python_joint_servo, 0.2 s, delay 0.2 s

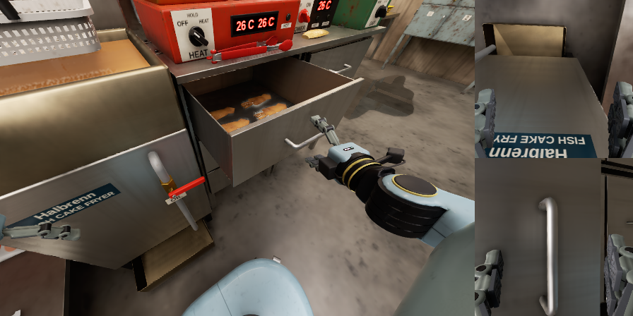R joints -46 16 127 -71 -34 -9, 295 -383 84, 85 -41 -32, -36 -3 -93, 96. L joints 10 0 109 0 -112 0, 402 243 19, -1 1 -100, 0 100 1, 104. Torso joints 307. Camera 145 -43 368, 55 -36 -75, -55 -83 0
right.servo_j([-0.801, 0.275, 2.220, -1.236, -0.590, -0.158])
right.gripper.move(0.096)
left.servo_j([0.167, 0.001, 1.904, -0.005, -1.960, -0.002])
left.gripper.move(0.104)
torso.move(0.307)

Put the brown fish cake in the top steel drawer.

right.servo_j([-0.836, 0.213, 2.344, -1.208, -0.798, -0.496])
